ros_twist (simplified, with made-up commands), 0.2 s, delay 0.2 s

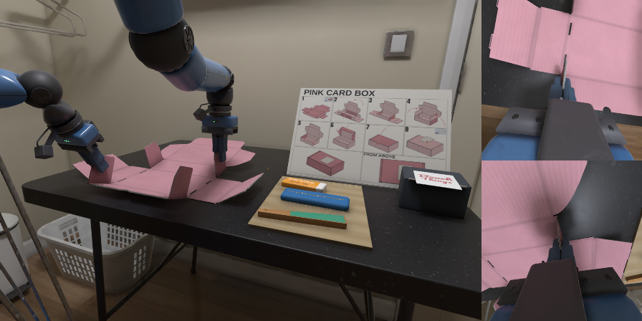R 584 -140 62, 0 0 -100, 0 -100 0, 6. L 373 103 62, 52 0 -85, 0 -100 0, 6. Base. Camera -118 -476 259, 90 35 -26, 36 -93 1

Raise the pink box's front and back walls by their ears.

right_twist: {linear: {x: -0.035, y: -0.001, z: 0.007}, angular: {x: -0.04, y: -0.49, z: 0.03}}
right_gripper: {position: 0.000}
left_twist: {linear: {x: 0.057, y: -0.004, z: 0.007}, angular: {x: -0.02, y: 0.85, z: 0.02}}
left_gripper: {position: 0.000}
cmd_vel: {linear: {x: 0.000, y: 0.000}, angular: {z: 0.00}}
